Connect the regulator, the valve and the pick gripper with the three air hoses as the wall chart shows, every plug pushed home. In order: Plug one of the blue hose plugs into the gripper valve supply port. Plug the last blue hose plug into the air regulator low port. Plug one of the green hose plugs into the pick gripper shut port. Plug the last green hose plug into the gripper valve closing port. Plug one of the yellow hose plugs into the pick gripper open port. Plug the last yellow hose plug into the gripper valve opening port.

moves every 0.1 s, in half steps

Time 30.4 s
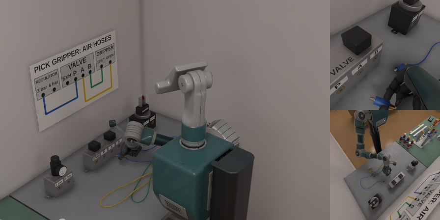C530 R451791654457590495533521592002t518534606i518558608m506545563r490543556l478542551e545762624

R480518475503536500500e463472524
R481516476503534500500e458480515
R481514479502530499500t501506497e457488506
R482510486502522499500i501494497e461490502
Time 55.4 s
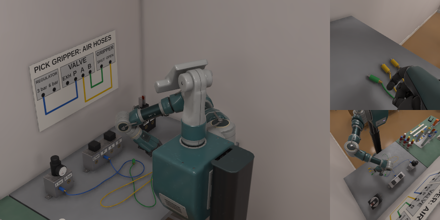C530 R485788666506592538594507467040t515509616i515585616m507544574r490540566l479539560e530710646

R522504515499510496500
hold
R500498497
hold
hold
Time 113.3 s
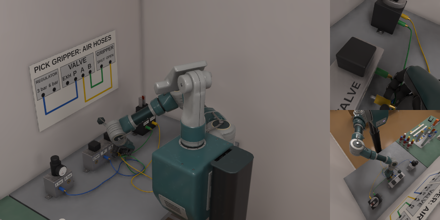C530 R445793665468595505560516579001t517536606i519559608m507545563r490543555l478542551e519705644

R489500506
R488498504500504500500
R490496503500506500500
R491496502t501510495
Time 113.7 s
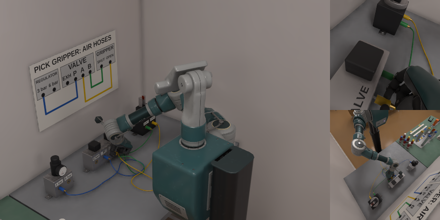C530 R443793666468595506562516577001t517536606i519559608m507545563r490543555l478542551e516706643

R496498501501502502500t502510495i501490495
hold
R497498500
R497498500500500500500
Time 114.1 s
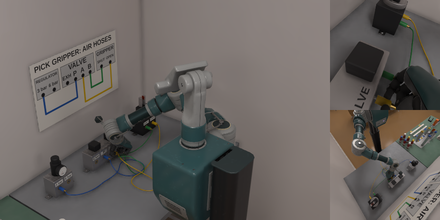C530 R443793666468594506562516577001t516536606i518559608m507545563r490543555l478542551e516706643

hold
R496498501t504513493i503487493r500500501l501500501
R490498503500504500500t505521486i505480486m500499501
R485496507500510500500t506526481i505476481
R479492506501512502500
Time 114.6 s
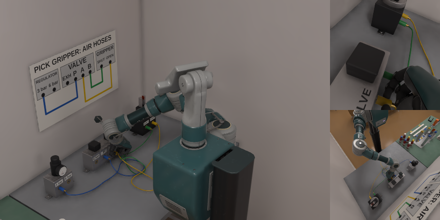C530 R442794667468595507565517574000t515537605i519559608m507545563r490543556l478542551e514707642

R480494510501510502500i505475481
R481494512501508502500m500501499r500501499
R481494512501506502500t507525482i506475481l500500499
R486494508
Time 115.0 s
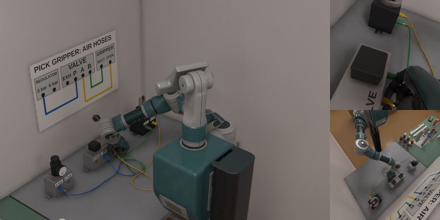C530 R441794668469595509570517570000t513538605i518560608m507545563r490543556l478542551e511708641

hold
hold
R497496500500488500500
R506498495500476500500
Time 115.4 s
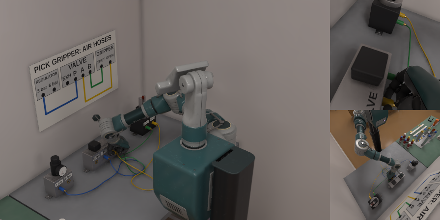C530 R441793668468594508568517572000t513538605i518560608m507545563r490543556l478542551e512707641

R508498494500478500500
R508498494502488499500
R505498493t506522485i505478485
R503498495500498500500t504518488i504481488m500500498r500501498l500501499
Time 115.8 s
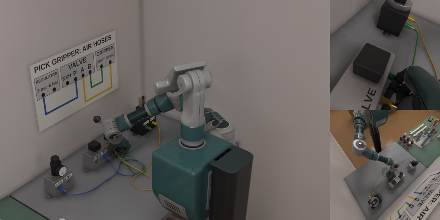C530 R441794668468595505560516578000t515538605i518559608m507545563r490543556l478542551e515706643

R503498495t503514491i503485491
Rt504517489i504483489m500500499r500500499
Rt504520487i504480487m500500501r500500501l501499501
Rt504522485i505478485
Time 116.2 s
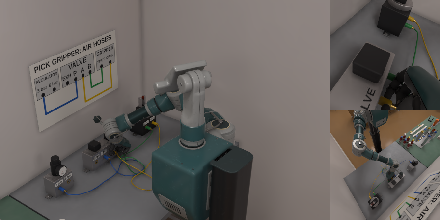C530 R441794668468594505559517579000t516537606i518559608m507545562r490544555l478542550e516706643

Rt505524482i506476482r500500501
Rt505525481i506475481
R500498497
hold
hold
